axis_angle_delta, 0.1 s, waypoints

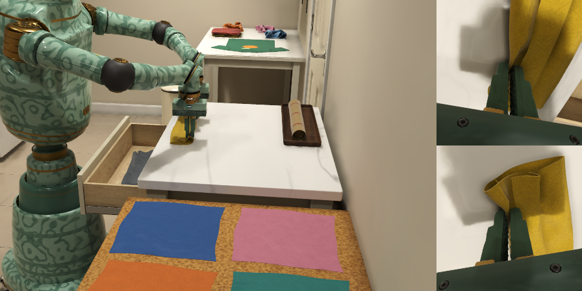R 539 -72 849, 0 1 -100, -100 -7 0, 5. L 523 124 849, 1 1 -100, -100 -7 -1, 5. Base. Camera 791 -1621 1461, -9 92 -38, 99 11 2

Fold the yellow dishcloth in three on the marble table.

right position: -0.1 0.0 0.7; rotation: -0.97 0.24 0.06 0.7; gripper: 0.7
left position: -0.1 0.0 0.7; rotation: 0.35 -0.45 -0.82 0.5; gripper: 0.6
base: 0.0 0.0 0.0
